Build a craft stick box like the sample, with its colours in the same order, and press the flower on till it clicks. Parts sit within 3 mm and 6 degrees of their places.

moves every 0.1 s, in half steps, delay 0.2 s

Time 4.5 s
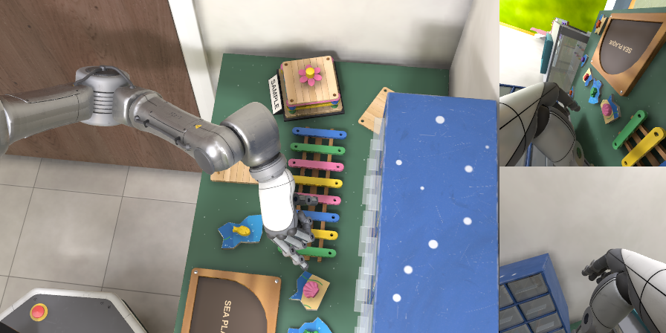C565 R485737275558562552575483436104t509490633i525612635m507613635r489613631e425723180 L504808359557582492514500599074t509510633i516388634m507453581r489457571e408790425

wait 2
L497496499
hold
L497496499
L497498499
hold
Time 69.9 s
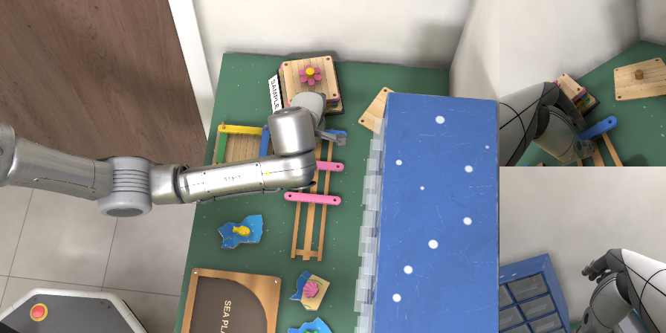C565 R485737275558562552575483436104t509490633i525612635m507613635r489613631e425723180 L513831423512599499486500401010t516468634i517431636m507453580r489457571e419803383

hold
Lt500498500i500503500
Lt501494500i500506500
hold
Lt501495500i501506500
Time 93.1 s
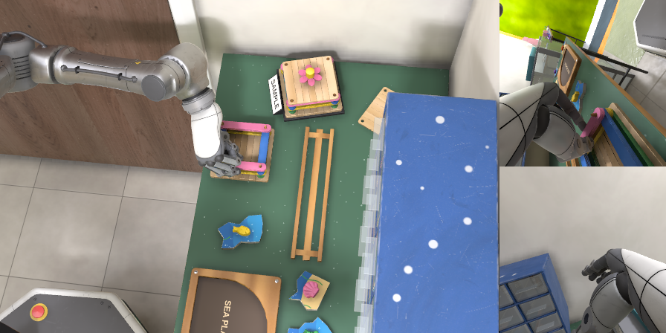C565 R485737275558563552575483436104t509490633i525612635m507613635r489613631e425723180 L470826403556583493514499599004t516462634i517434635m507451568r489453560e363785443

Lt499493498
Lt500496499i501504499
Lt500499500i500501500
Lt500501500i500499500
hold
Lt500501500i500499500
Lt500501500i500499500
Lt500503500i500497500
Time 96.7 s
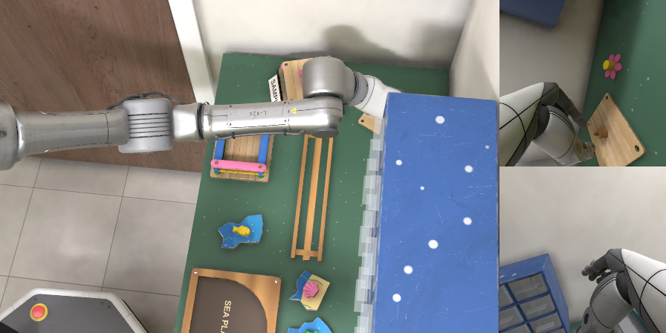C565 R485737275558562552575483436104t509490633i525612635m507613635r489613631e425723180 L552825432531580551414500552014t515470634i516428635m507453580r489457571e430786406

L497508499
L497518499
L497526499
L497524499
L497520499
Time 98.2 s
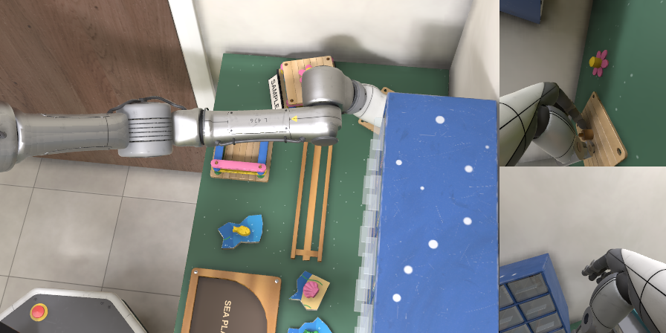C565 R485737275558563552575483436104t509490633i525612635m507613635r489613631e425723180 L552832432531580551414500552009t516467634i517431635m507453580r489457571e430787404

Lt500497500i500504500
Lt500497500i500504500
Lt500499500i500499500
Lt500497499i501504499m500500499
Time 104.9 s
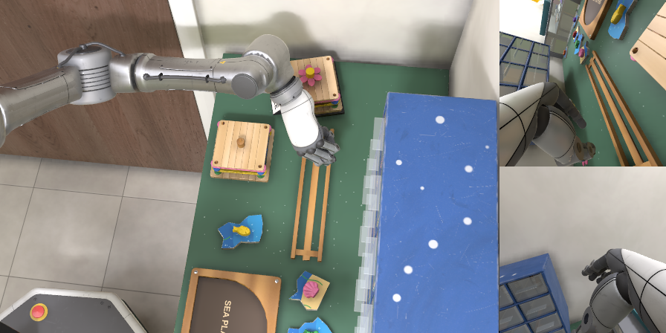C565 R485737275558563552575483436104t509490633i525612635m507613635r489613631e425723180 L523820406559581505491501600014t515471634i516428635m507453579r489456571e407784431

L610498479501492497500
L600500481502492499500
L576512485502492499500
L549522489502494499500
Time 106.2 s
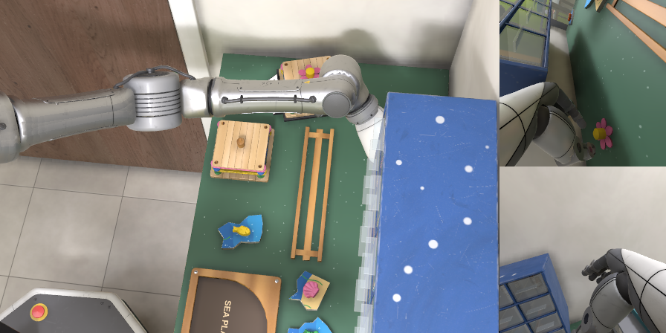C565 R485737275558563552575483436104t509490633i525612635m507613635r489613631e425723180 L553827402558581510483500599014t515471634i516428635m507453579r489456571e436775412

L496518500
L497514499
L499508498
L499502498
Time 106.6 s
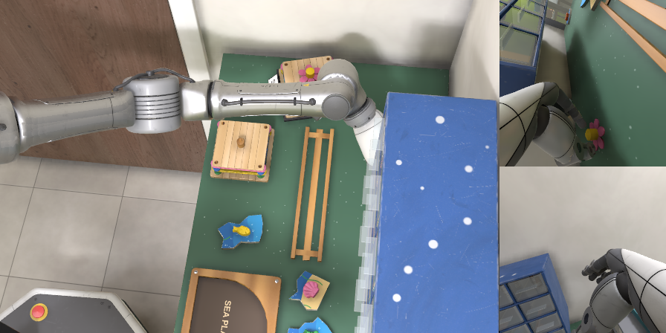C565 R485737275558563552575483436104t509490633i525612635m507613635r489613631e425723180 L553831402559580510483500599014t515471634i516428635m507453579r489456571e436776411

hold
hold
hold
hold
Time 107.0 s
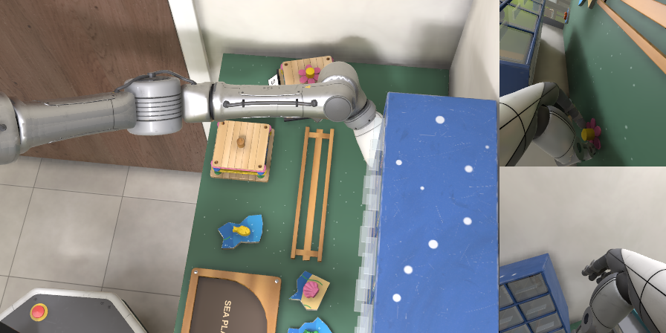C565 R485737275558563552575483436104t509490633i525612635m507613635r489613631e425723180 L553832402559580510483500599014t515471634i516428635m507453579r489456571e436776411

Lt500497500
Lt501494500i500504501
hold
Lt501495500i500505500
Lt501495500i501506500
Lt501495500i501507500
Lt500498499i500504499
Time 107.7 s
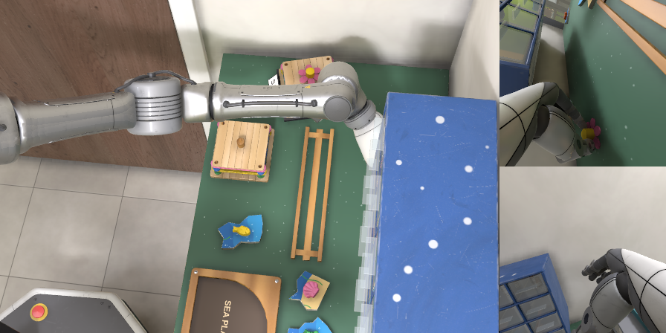C565 R485737275558563552575483436104t509490633i525612635m507613635r489613631e425723180 L553832402559580510483500599006t516465635i516432636m507453580r489456571e436776411

Lt501493497i501508497m500500499r500500499
Lt501488495i502512495m500500496r500500497
Lt501486496i502512496
Lt501486496m500500496r500500497
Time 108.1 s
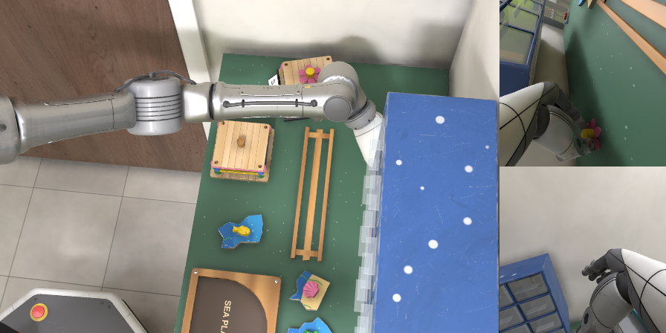C565 R485737275558563552575483436104t509490633i525612635m507613635r489613631e425723180 L553832402559580510483500599004t516464634i517435636m507453579r489456570e436776411

L497486497t501487496m500500497r500500497
L496472500t501487496m500500497r500500497
L487452505500502500500t501488496m500500497r500500497
L476436510500506500500t501488496i502512496m500500497r500499497
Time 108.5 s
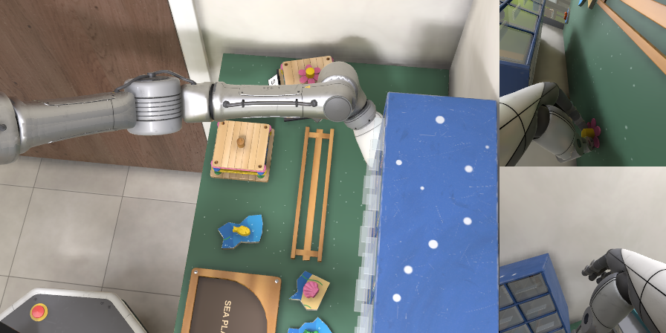C565 R485737275558563552575483436104t509490633i525612635m507613635r489613631e425723180 L553831402559580510483500599003t516462634i517435635m507453574r489456566e436776412

L452430519500510500500t501488496m500500497r500499497
L428434531500514500500t501489497m500500497r500499497
L407452537500516500500t501489496m500499497r500499498
L396470537500518500500t501489497
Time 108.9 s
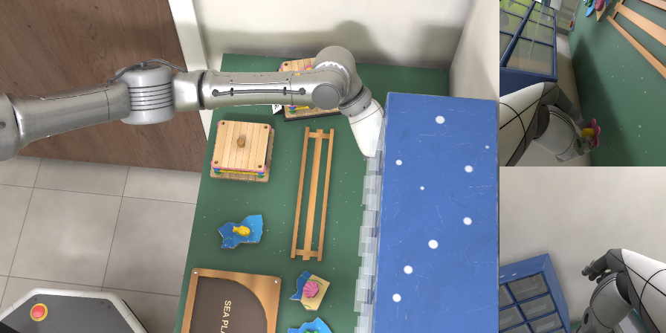C565 R485737275558562552575483437104t509490633i525612635m507613635r489613631e425723180 L546819404559580507488500599002t517462634i517436635m507453571r489455563e427777422

L389488534498518501500t501489497r500498499
L387496530498516501500t501489497
L387500524498516501500t501489497
L387500519498518501500t501489496
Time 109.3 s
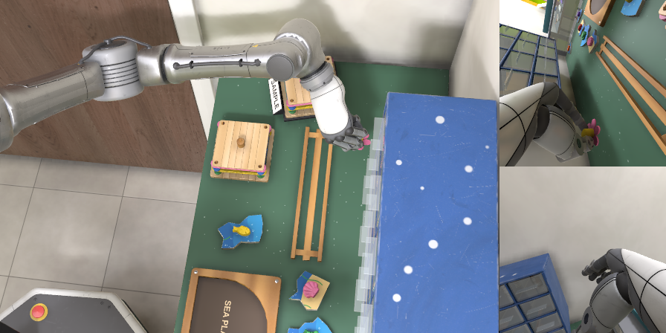C565 R485737275558562552575483437104t509490633i525612635m507613635r489613631e425723180 L525813411560580501499500600002t517461634i517436635m507452568r489454561e409778436

L385498514499518503500t501489496
L383500510501518502500t501490496
L383500504500516500500t501490497
L384500501498516501500
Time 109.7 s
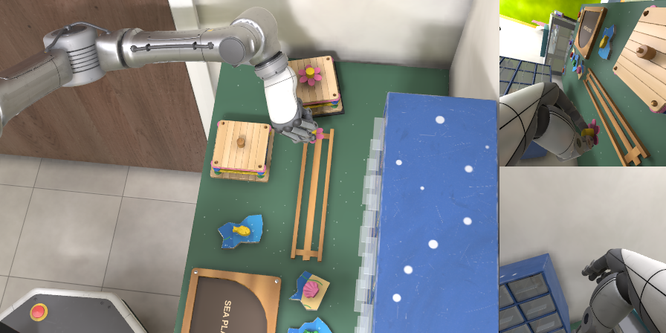C565 R485737275558563552575483437104t509490633i525612635m507613635r489613631e425723180 L503813415560580494510500599001t517461633i517436635m507452568r489453560e389778444

L391498496499516503500
L403500494499518503500
L428500492498516501500
L452500493498512501500
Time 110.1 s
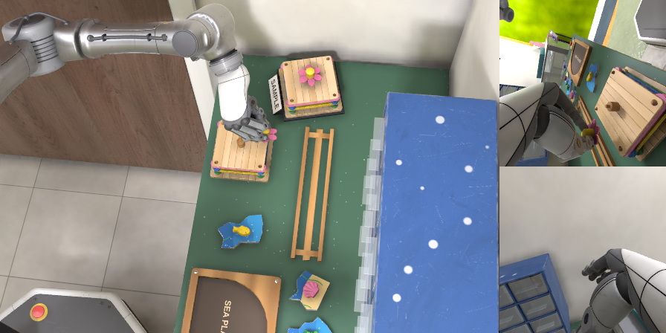C565 R485737275558562552575483437104t509490633i525612635m507613635r489613631e425723180 L480813415559580488521500598001t517461634i517436635m507452568r489453560e371777448

L477500496
hold
L497498499
hold
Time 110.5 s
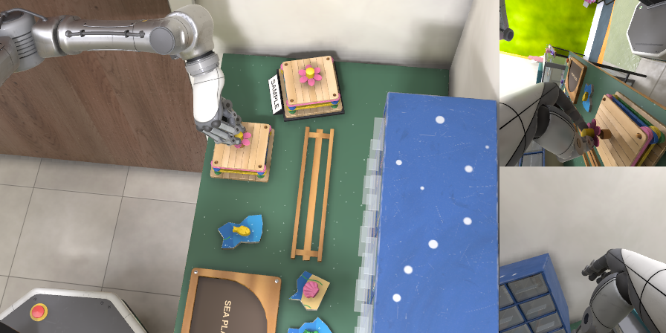C565 R485737275558563552575483436104t509490633i525612635m507613635r489613631e425723180 L472814414557580483528500596002t517462634i517436635m507452568r489453560e367776449

hold
L500500500500498500500
L503504501498494501500
hold
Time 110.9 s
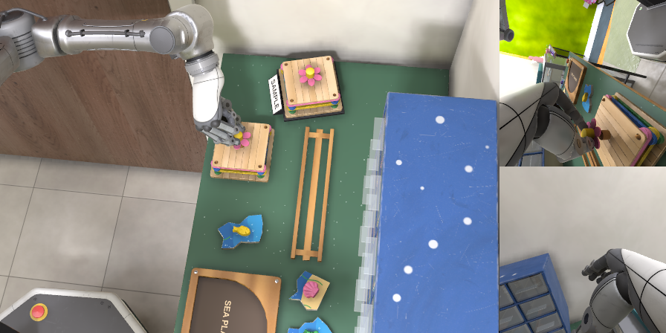C565 R485737275558563552575483436104t509490633i525612635m507613635r489613631e425723180 L472814414557580483527501596004t516463634i517435635m507452568r489453560e367776449

L499502498
L497504499
L497508499
L497508499
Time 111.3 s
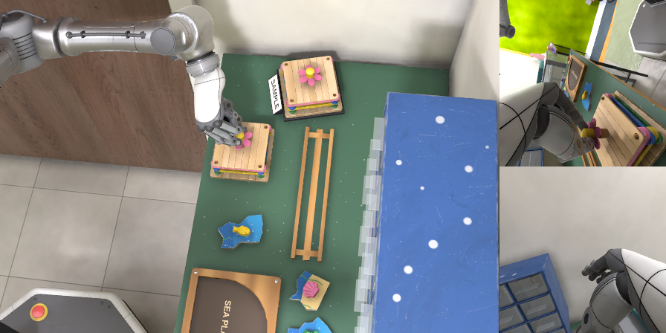C565 R485737275558563552575483436104t509490633i525612635m507613635r489613631e425723180 L472815414557580484525502597004t516463634i517435635m507452568r489453560e367777449

L497508499
L497512499
L499516498
L499518498
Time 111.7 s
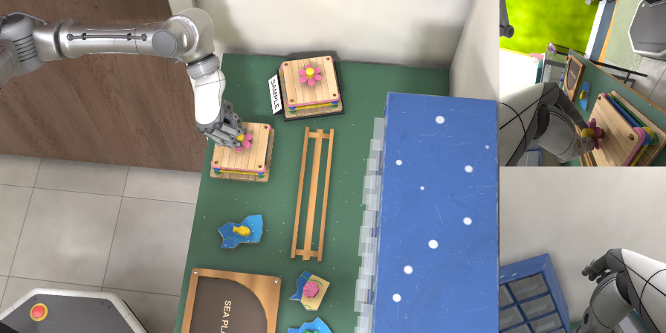C565 R485737275558563552575483436104t509490633i525612635m507613635r489613631e425723180 L472817414557580484525502597004t516463634i517435635m507452568r489453560e366778448

L497522499
Lt501487496
Lt501487496
L498516501t501487496
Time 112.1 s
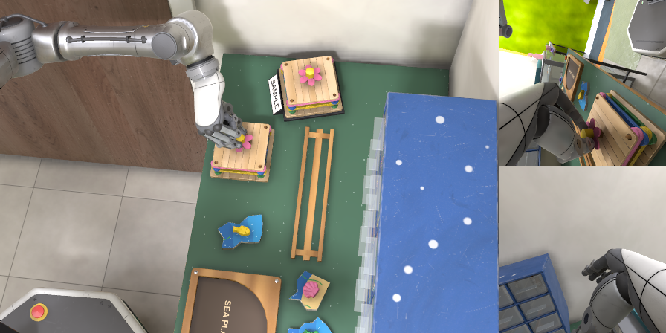C565 R485737274558562552575483436104t509490633i525612635m507613635r489613631e425723180 L472818414559580484525501597005t516464634i517435635m507452568r489453560e366778447

L498508501t501487496
L498500501t501487496e503506497
L497494499t501487496
L497490499t501487496
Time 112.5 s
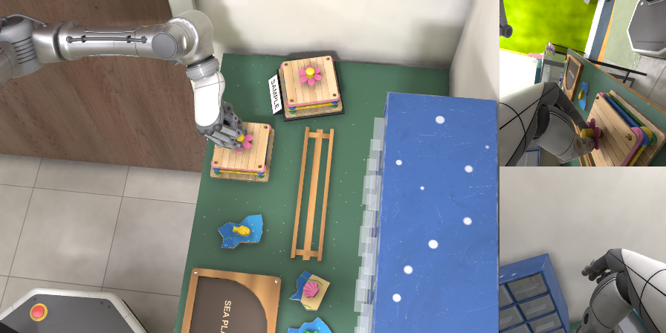C565 R485738274558563552575483436104t509490633i525612635m507613635r489613631e425723180 L472817414558580484525501597004t516464634i517435635m507452568r489453560e366779447

L497488499t501487496
Lt501487496
Lt501487496
L499498498t501487496
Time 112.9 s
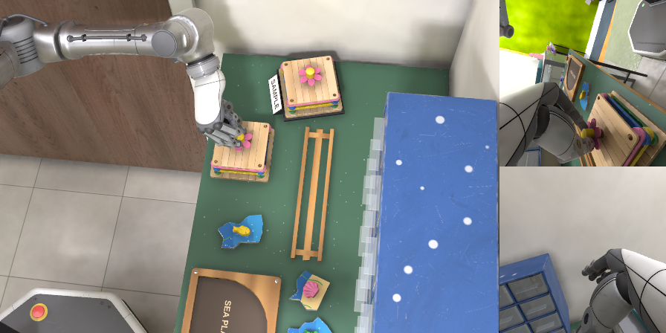C565 R485737275558563552575483436104t509490633i525612635m507613635r489613631e425723180 L472816414557580484525502597005t516464634i517435635m507452568r489453560e366778448

Lt501487496
hold
hold
L497502499
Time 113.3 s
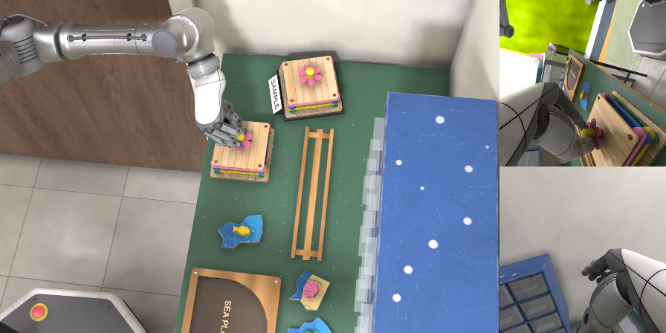C565 R485737275558563552575483436104t509490633i525612635m507613635r489613631e425723180 L472816414557580484525502597005t516464634i517435635m507452568r489453560e367778448

L497504499
L497504499
hold
hold
hold
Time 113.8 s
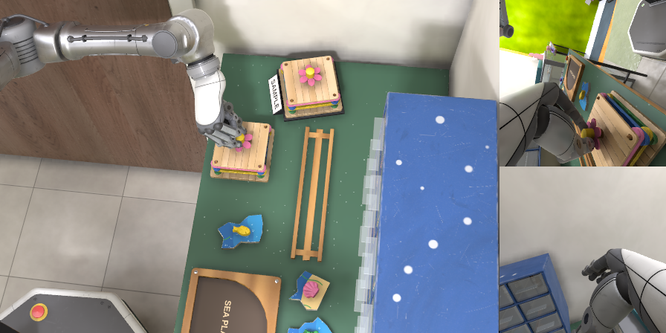C565 R485737275558563552575483436104t509490633i525612635m507613635r489613631e425723180 L472817414557580484525502597004t516464634i517435635m507452568r489453560e366779447

Lt501493498i501506498
Lt500499500i500501500
Lt500501500i500499500
Lt500501500
Lt500501500i500499500
Lt500501500
Lt499505500i499495500m500500501
Lt499508500i500492500m500501505r500502505
hold
Li500496500m499501508r500501506
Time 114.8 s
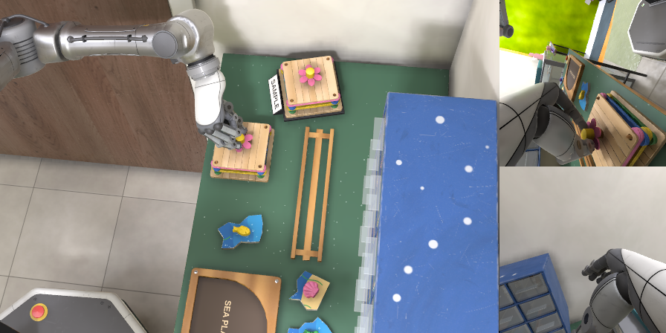C565 R485737275558563552575483436104t509490633i525612635m507613635r489613631e425723180 L472817414557580484525502597011t515468634i516430636m507452569r489453560e366779447

Lt500502500m499500507r500501506
Lr500501505
Lr500501504
Lm500500502
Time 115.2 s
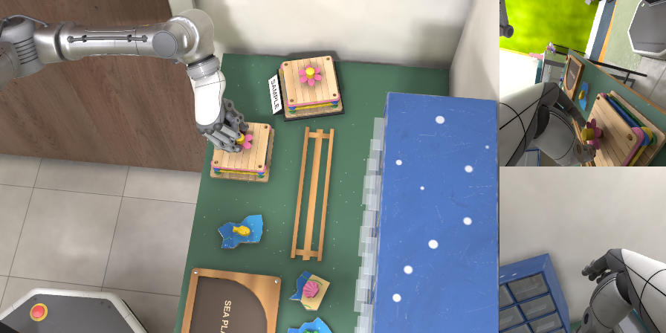C565 R485737275558563552575483436104t509490633i525612635m507613635r489613631e425723180 L472817414557580484525502597019t515474634i517424636m507453578r489456569e366779447

L499490498
L499480498
L493462494
L486442486
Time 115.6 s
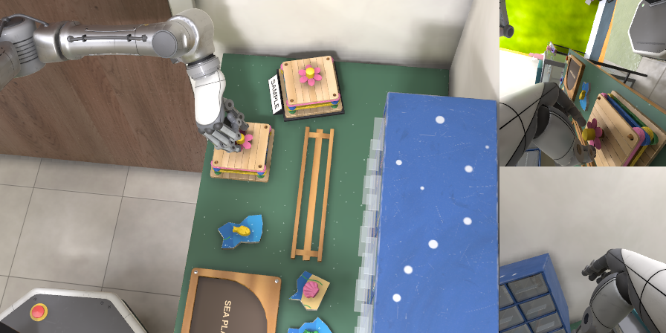C565 R485737275558563552575483436104t509490633i525612635m507613635r489613631e425723180 L472816414557580484525502597020t514474634i517424636m507453580r489456571e367778448

L471428475
L448424463
L428434471
L416450495
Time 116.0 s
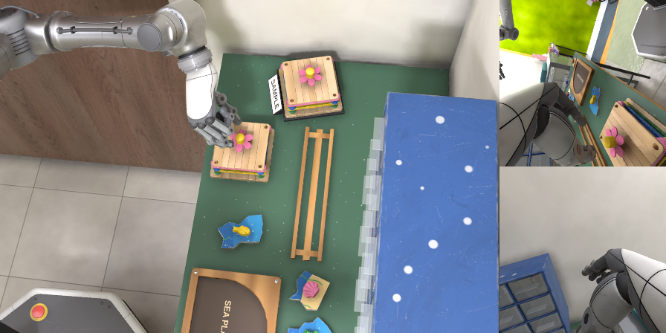C565 R485737275558563552575483437104t509490633i525612635m507613635r489613631e425723180 L467803410557580484525501597020t514474634i517424636m507453580r489456571e362773451

L425470517
L444488527
L468498523
hold
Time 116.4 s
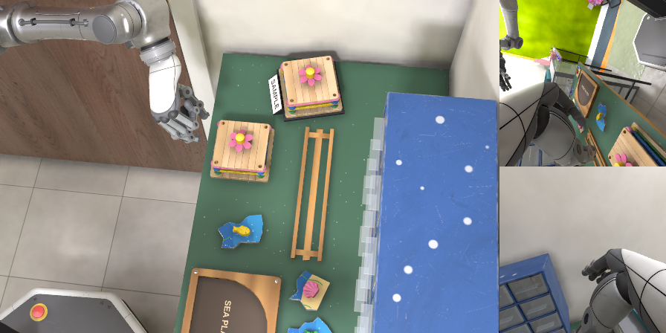C565 R485737275558562552575483437104t509490633i525612635m507613635r489613631e425723180 L452796412558580484525501597020t514474634i517424636m507453580r489456571e349770451

hold
hold
hold
hold
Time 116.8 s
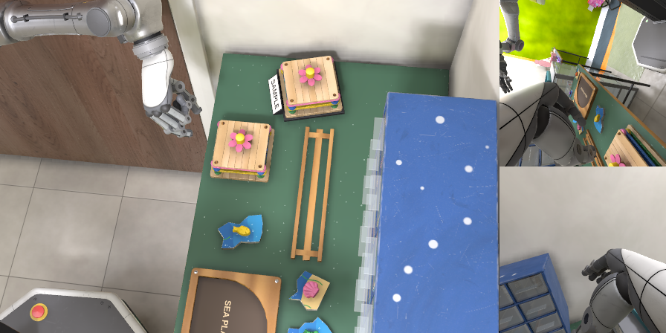C565 R485737275558563552575483436104t509490633i525612635m507613635r489613631e425723180 L451796413557580484525502597020t514474634i517424636m507453580r489456571e347769451

hold
hold
hold
hold
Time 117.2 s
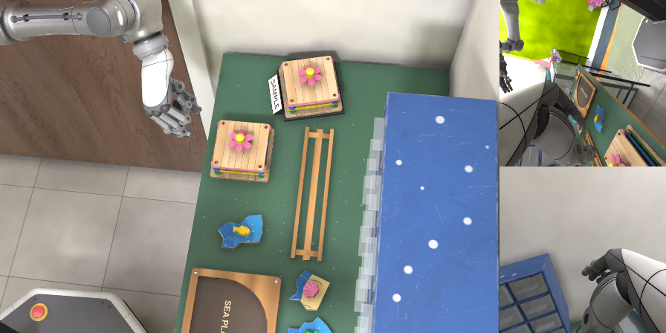C565 R485737275558563552575483436104t509490633i525612635m507613635r489613631e425723180 L451796413557580484525502597020t514474634i517424636m507453580r489456571e347769451

hold
hold
hold
hold
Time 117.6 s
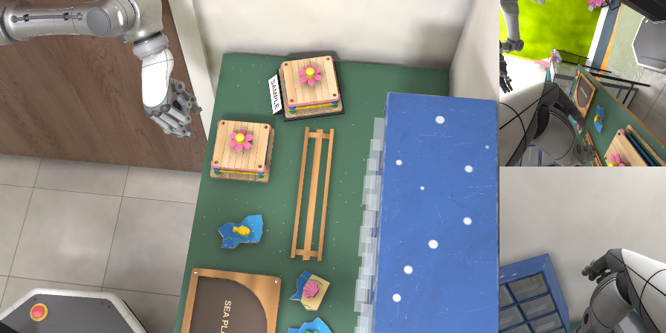C565 R485737275558563552575483436104t509490633i525612635m507613635r489613631e425723180 L451796413557580484525502597020t514474634i517424636m507453580r489456571e347769451

done
